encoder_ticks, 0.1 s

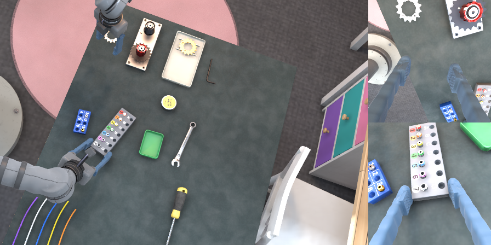R joints 53 10 -39 33 108 -77 -61, 706 -62 23, 16 73 -67, 98 -21 0, 59. L joints 53 31 -43 84 108 -139 -23, 595 252 140, 0 0 -100, 94 -35 0, 60. Camera 875 -466 1576, 3 37 -93, 91 37 18
2656,2163,1603,2419,3271,1173,1351,59,2655,2399,1556,3004,3278,462,1786,60

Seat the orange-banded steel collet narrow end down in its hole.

2656,2179,1612,2417,3282,1149,1344,72,2655,2399,1556,3004,3278,462,1787,60
